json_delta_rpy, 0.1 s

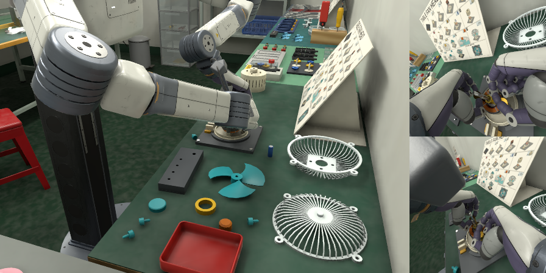R 425 -21 70, -60 51 -62, 64 77 1, 0, tips 19 39 105, 19 50 106, 6 44 71, -10 41 63, -22 39 57. L 429 34 59, 0 0 -100, -75 -67 0, 7, tips 17 -31 107, 18 -63 108, 6 -43 74, -10 -40 66, -22 -39 60. Base. Camera 628 -820 459, -28 83 -48, 95 32 0

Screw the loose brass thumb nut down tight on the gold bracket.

{"left": {"position": {"x": -0.3, "y": -0.4, "z": 0.7}, "rotation": {"roll": 0.4, "pitch": 0.4, "yaw": -1.0}, "grip": 0.06, "thumb": {"thumb_x": 0.0, "thumb_y": 4.3, "thumb_z": 0.2}, "index": {"index_x": 1.3, "index_y": 3.2, "index_z": 0.2}}}
